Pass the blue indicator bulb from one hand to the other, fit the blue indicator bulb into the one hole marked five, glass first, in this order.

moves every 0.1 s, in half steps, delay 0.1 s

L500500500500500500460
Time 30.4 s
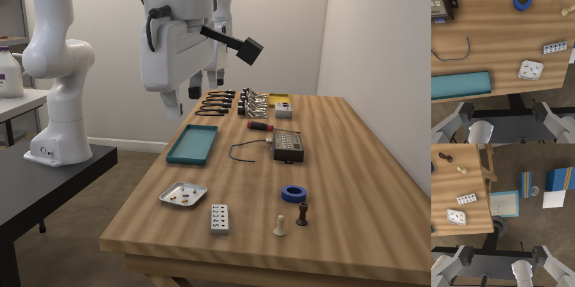C520 R490537383507600505477506403080e367470381 L501552497507599490481491402080e393466549

L499502499500500500460
L497506494500500497460
L488518480500496494500
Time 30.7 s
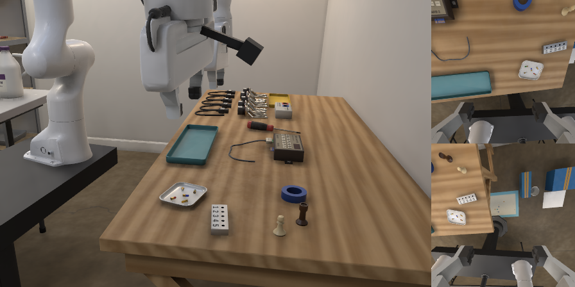C520 R490537383507600504477506403080e367471381 L501552496507599490481491402080e393466549

L478532465500494489500
L469546448503492483460
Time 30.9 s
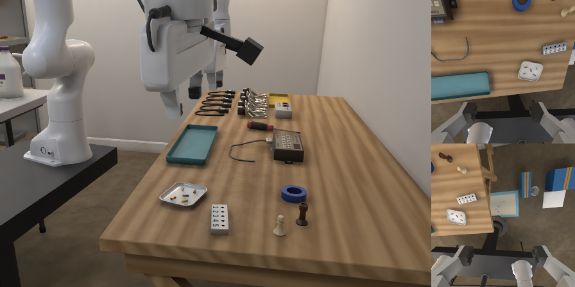C520 R490537383507600504477506403080e367471381 L499555494510599490483491402050e392466548

L462558438502488477472
L458564431502488477500
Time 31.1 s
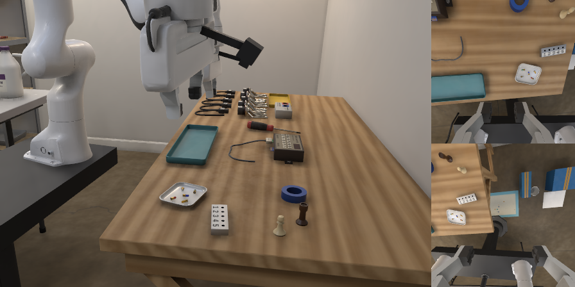C520 R490537383507600504477506403080e367471381 L496560488518598491486494401014e392466547

L456566430502488477500
L459568430502488477500
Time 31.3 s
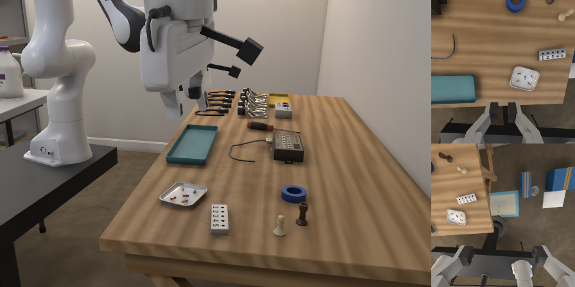C520 R490537383507600504477506403080e367471381 L491567480526596494491496400013e394466544

L459574433502490477500
L462578441501490479500
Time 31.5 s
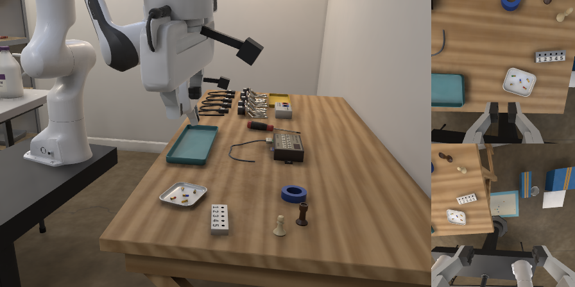C520 R490537383507600504477506403080e367470381 L487575473535594496496498400013e398468541

L465584447501492482500
L472578454503492486500
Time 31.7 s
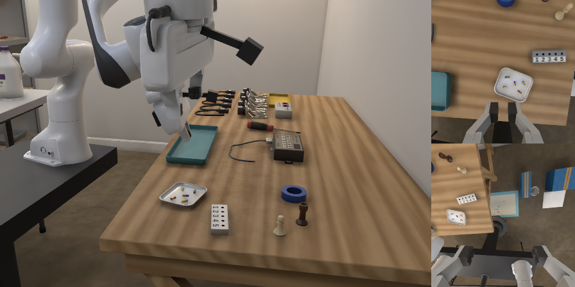C520 R490537383507600504477506403080e367470381 L482583466542591499500499400013e403471536

L478568462503494489500
L484546473500496492500
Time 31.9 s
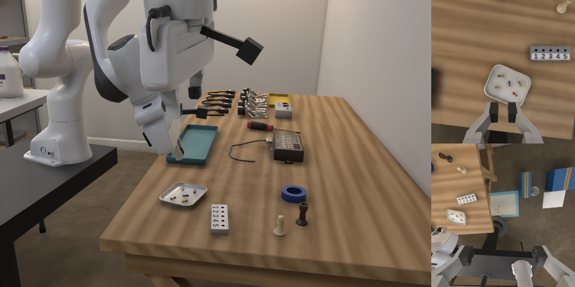C520 R490537383507600504477506403080e367471381 L480592461546589501503500400013e408474531

L491526486500498494500
L497510494
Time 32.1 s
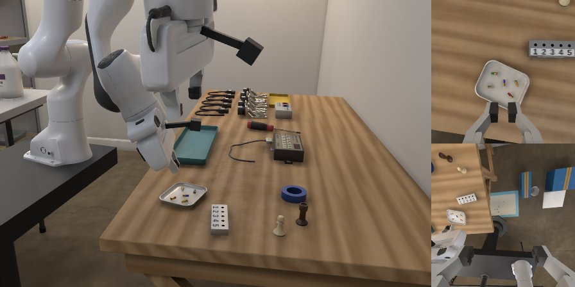C520 R490537383507600504477506403080e367470381 L478596459549587502504500400013e409475529

hold
hold
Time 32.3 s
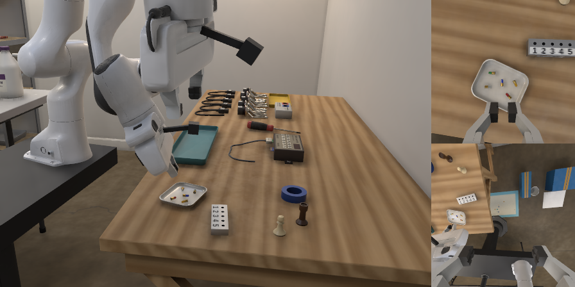C520 R490537383507600504477506403080e367470381 L478597458550587502504500400013e409476528

hold
hold
L501502501
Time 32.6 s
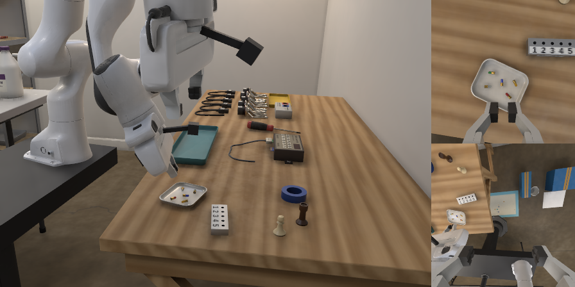C520 R490537383507600504477506403080e367470381 L478597459550587502504500400013e409475528

L504504501
L510514501
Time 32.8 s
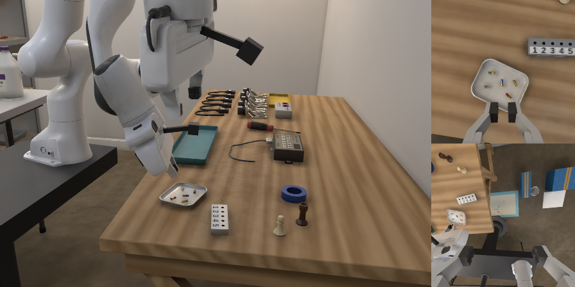C520 R490537383507600504477506403080e367470381 L478597459550587502504500400013e409476528

L518522501
L525534502
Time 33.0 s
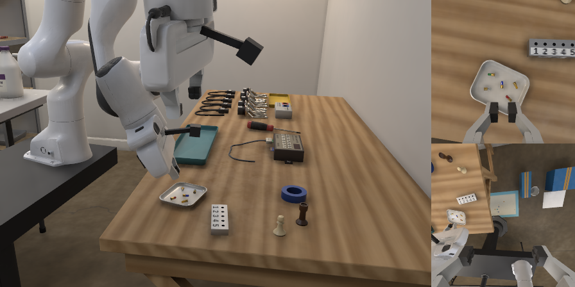C520 R490537383507600504477506403080e367470381 L480600459549587502504500400013e412477527

L530538504
L524536504
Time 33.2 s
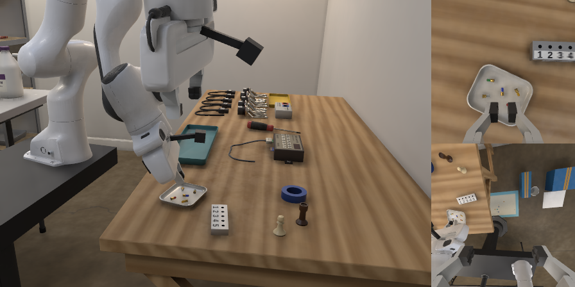C520 R490537383507600504477506403080e367470381 L483604459549587502504500400013e415480525

L520526503500502500500
L513514501
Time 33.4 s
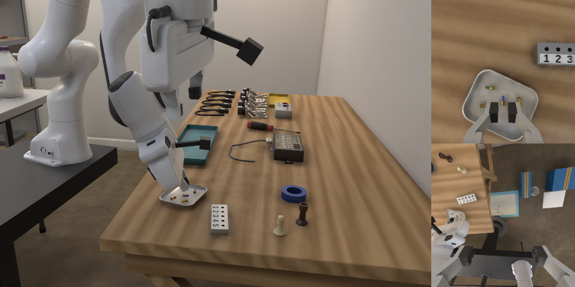C520 R490537383507600504477506403080e367470381 L485607460549587502504500400013e417482524

L507508501
hold
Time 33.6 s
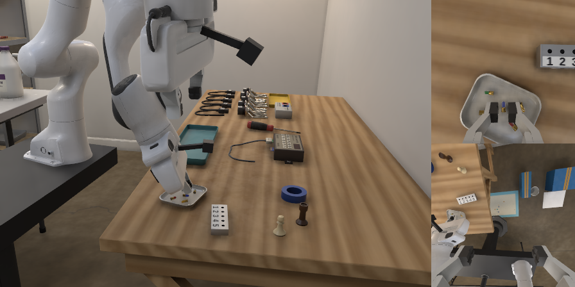C520 R490537383507600504477506403080e367471381 L486608460549587502504500400013e418483524

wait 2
L499502499
L499506499
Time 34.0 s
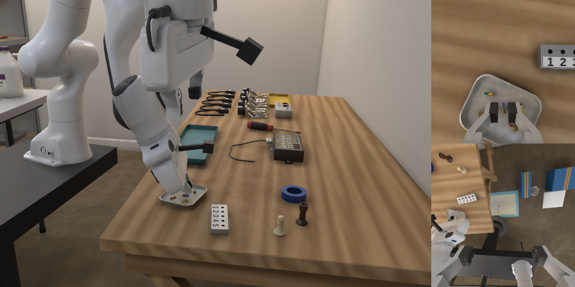C520 R490537383507600504477506403080e367471381 L486608460549587502504500400013e418483523

L499510499
L500512500
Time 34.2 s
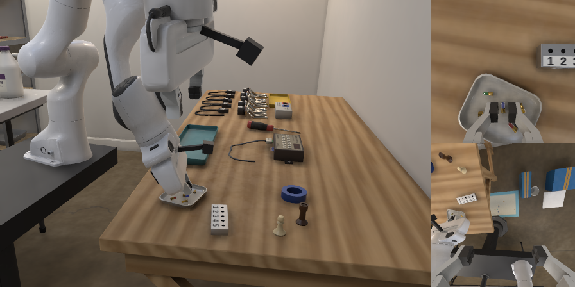C520 R490537383507600504477506403080e367471381 L486609460549587502503500400013e419483523

L500514500
L500514500
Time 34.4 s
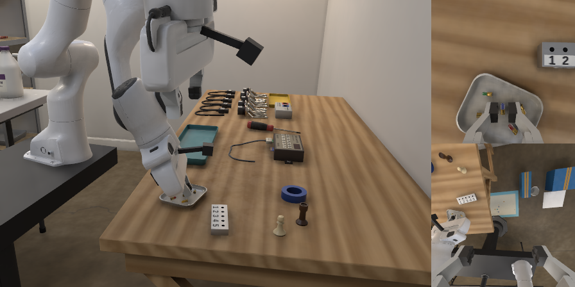C520 R490537383507600504477506403080e367470381 L486610459549587502503500400013e419484522

L499510501
hold
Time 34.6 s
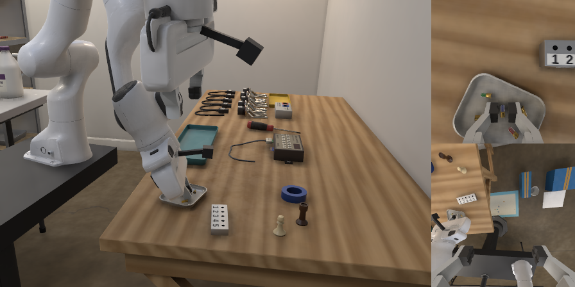C520 R490537383507600504477506403080e367470381 L486612459550587502503500400013e420485522

L499506501
hold
hold
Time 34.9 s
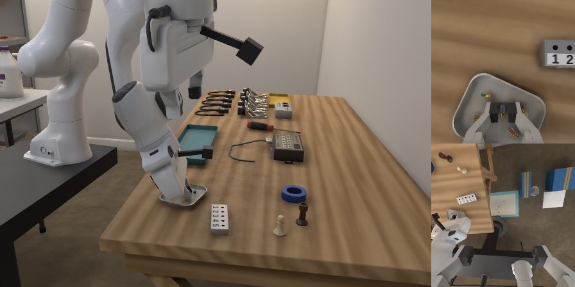C520 R490537383507600504477506403080e367470381 L486612459550587502503500400013e420485522

L500502503
L500500503500500500496
hold
L501500501500500500496
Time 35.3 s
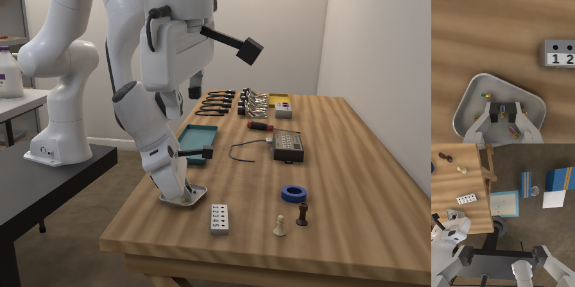C520 R490537383507600504477506403080e367470381 L486612460550587502503500400013e420484522

hold
L500500500500500500497
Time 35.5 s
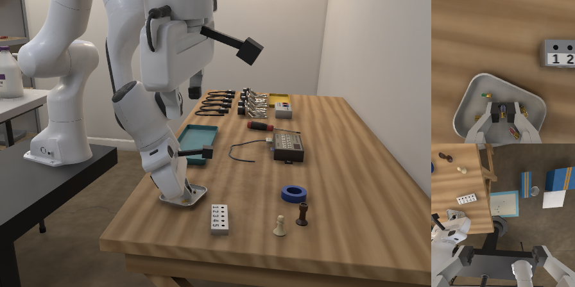C520 R490537383507600504477506403080e367471381 L486612460550587502503500400008e420485522

L500500500
L500498500
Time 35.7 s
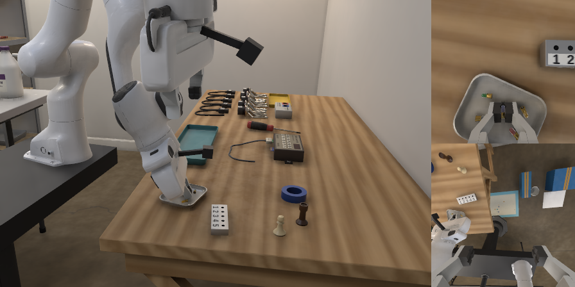C520 R490537383507600504477506403080e367471381 L486612460550587502503500400005e420485522

L500494500
L500486500500500500497
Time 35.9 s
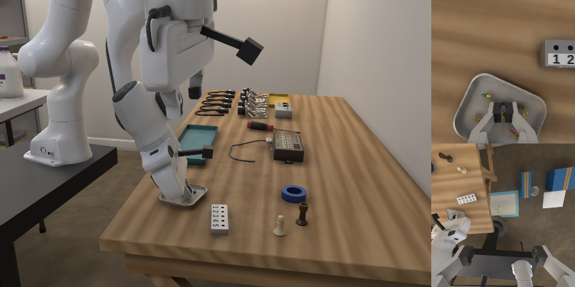C520 R490537383507600504477506403080e367471381 L486611460550587502503500400005e419484522

L500472500500500500504
L500462500
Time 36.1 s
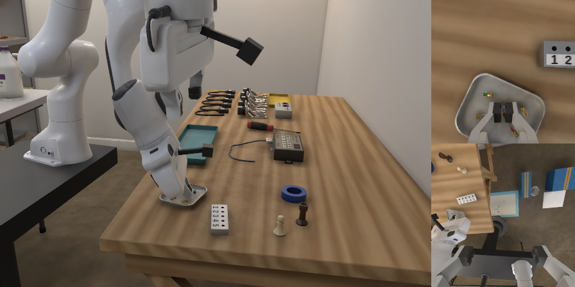C520 R490537383507600504477506403080e367471381 L486609460550587502503500400005e418483523

L500468500
L500482500
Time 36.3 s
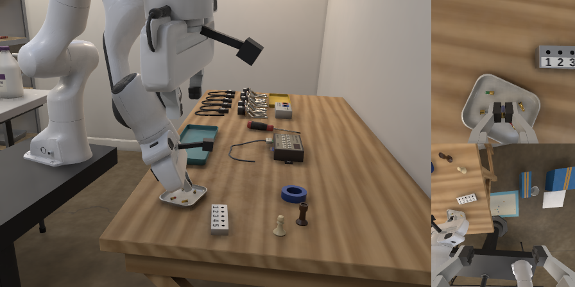C520 R490537383507600504477506403080e367471381 L486605460550587501503500400005e416481525

hold
L500498500
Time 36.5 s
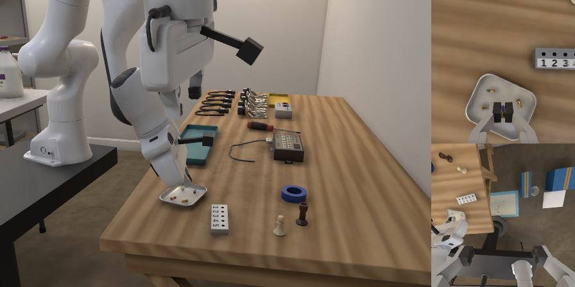C520 R490537383507600504477506403080e367471381 L486603460550587502503500400005e416480526

hold
hold
hold
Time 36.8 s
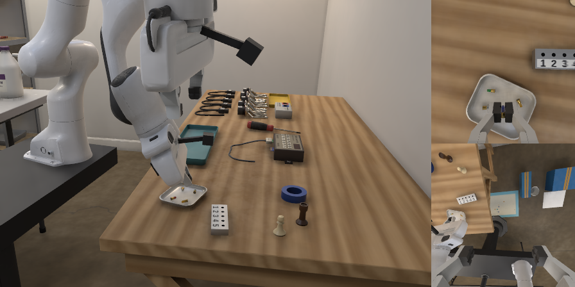C520 R490537383507600504477506403080e367471381 L486603460550587502503500400005e416480526

hold
R500500500500500500460 L501498499500500503500
R500500500500500500460 L501496499499498504500
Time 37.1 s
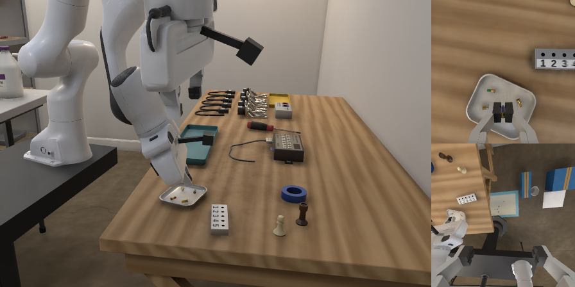C520 R490537383507600504477506403080e367471381 L486603460549587502503500400005e416480526

R500500500500500500460 L504490496497498511500
L506484491497498517500
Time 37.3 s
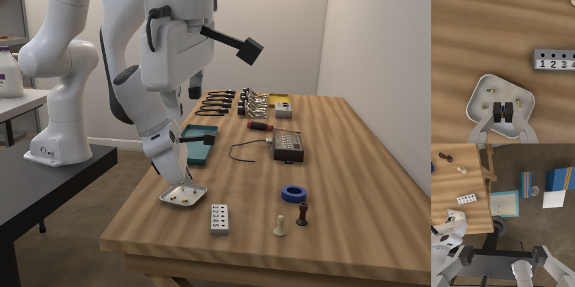C520 R490537383507600504477506403080e367470381 L487602459546589501504500400005e416480527

L510478487496496524500
R500500500500500500460 L508474486496494530500
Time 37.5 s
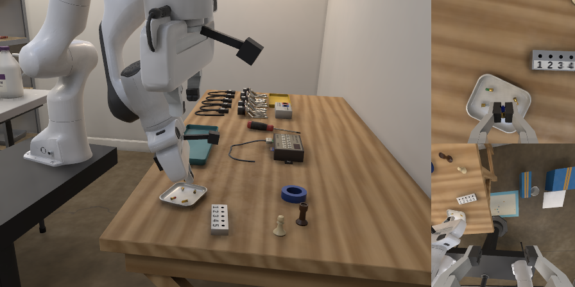C520 R490537383507600504477506403040e367470381 L488600458538593501505499400005e417480528

R500502503500500500474 L510470484493494533500
R497504506499498499500 L510472484493494533500
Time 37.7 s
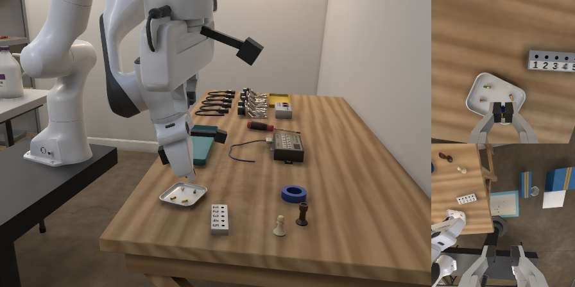C520 R490537383507600505477506403014e367470381 L489597456526597500508498400005e419480531

R495512520496494493500 L508476486493494533500
R492520534494492486500 L507480484492494534500
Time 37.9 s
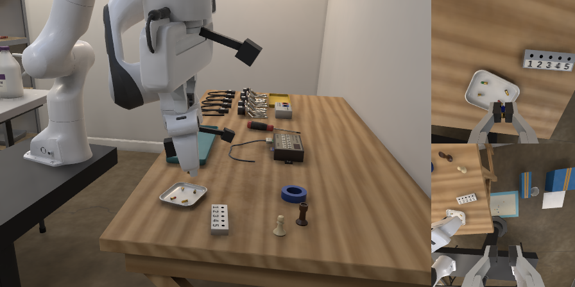C520 R490538385510599503479505402014e366470382 L489594455514599498510497401005e421480533

R487532554493488482500 L510484484492492534500
R484540562491484478500 L510490484492492534500
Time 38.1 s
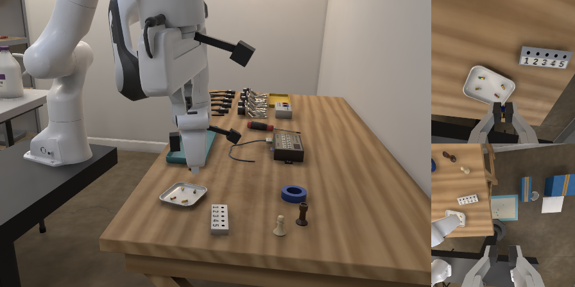C520 R488541390516599501484504401014e362469383 L490592453501600496514495401005e424482534

R481546571490482473500 L508492486491494533500
R480546572491482472500 L508492486492494531500
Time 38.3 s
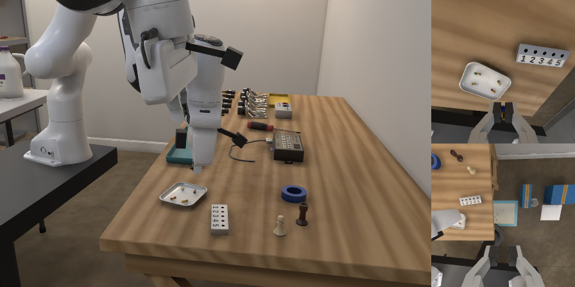C520 R487546398526597499490501400014e359468384 L491591451489599492517494402005e428485535

R481546574494482472500 L510494484492492531500
R483546572494482472500 L508494483491492533500
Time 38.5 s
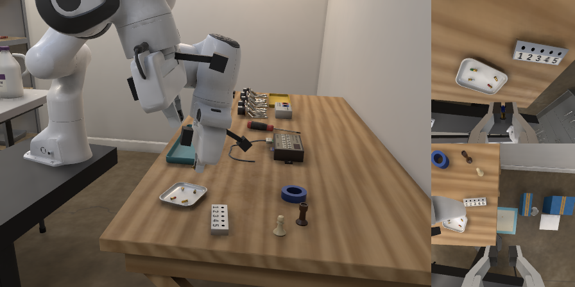C520 R484551406536593498497499400014e357467385 L492591449477597489520494402005e432488535

R481546571495482470500 L508494486491492533500
R481546571497484472500 L508494486489494531500
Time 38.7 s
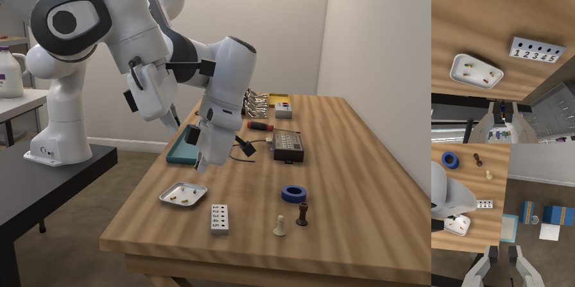C520 R482556414546589499504497400014e357467386 L493590448466593485524493403005e436492535

R484542562498486476500 L507496490492494523500
R488534553500488477500 L506498494495494517500
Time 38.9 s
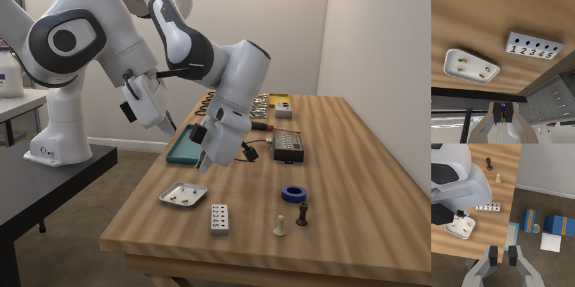C520 R481561421554584500509495400014e359468387 L494589447458589481527492404005e439496536

R487530548500488480500 L501498493496498513500
R489532543501490484500 L504500496497498509500
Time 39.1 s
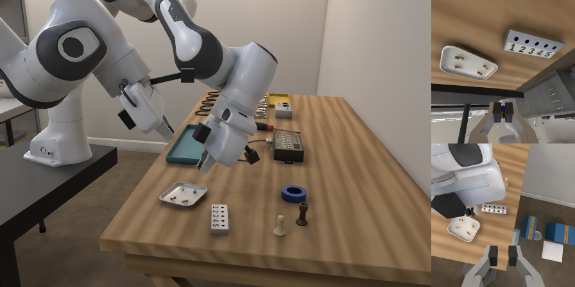C520 R479564427561579502512494401014e361468387 L494589446454586479528492404005e440498536

R491532541501490484500 L503500500499498504500
R492528537501490484500
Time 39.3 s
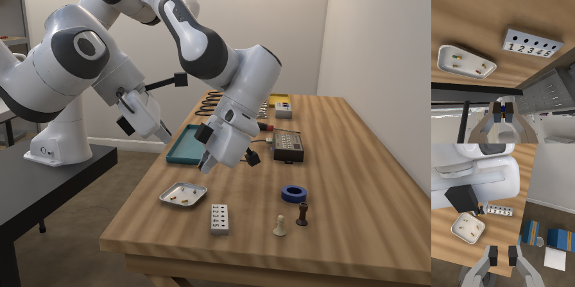C520 R478567431566575505515493401014e364470389 L494589445452585478529492405005e441498536

R496528535501490484500
R503530534501490484500
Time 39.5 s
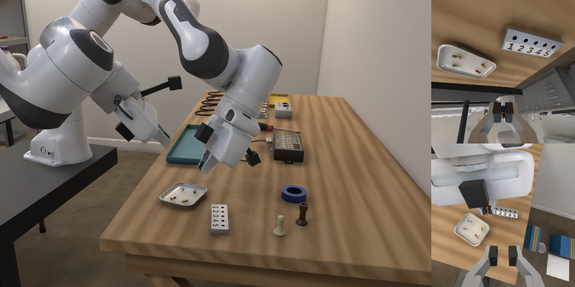C520 R477570436570571508519493402014e367471390 L494589445452585478529492405005e441498536

R509532531503490483500
R520532528504490482500
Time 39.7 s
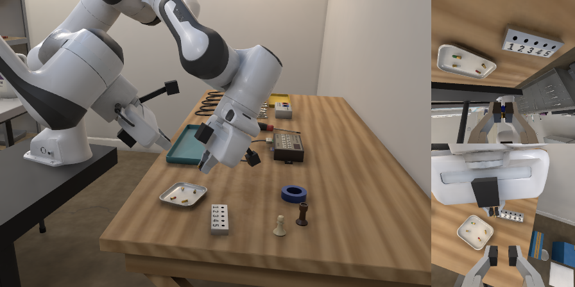C520 R477574439574566512522492403014e370473392 L494589445452585478529492405005e441498536

R537534522503490480500e545526502
R544532518503490480500
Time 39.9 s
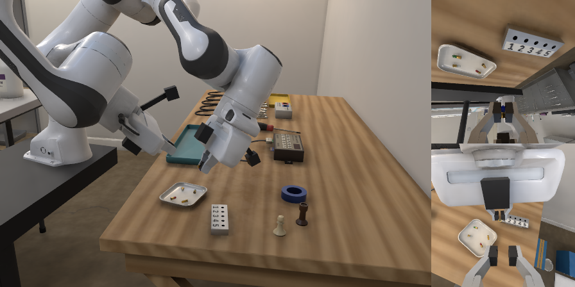C520 R481577442578560515525492404014e375476393 L494589446452585478529492405005e441498536

R541526512504492484500
R530516509503494489500 L500500500
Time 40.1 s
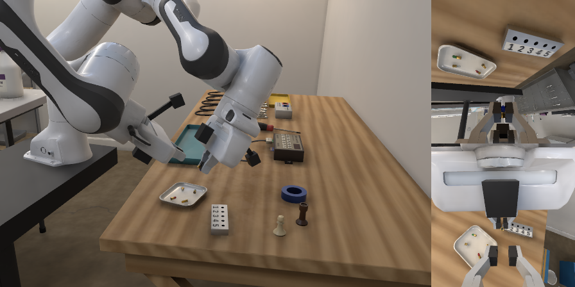C520 R486580444581555519528492404014e380479393 L494589446452585478529492405005e441498536

R517510503
R506502500500498497500
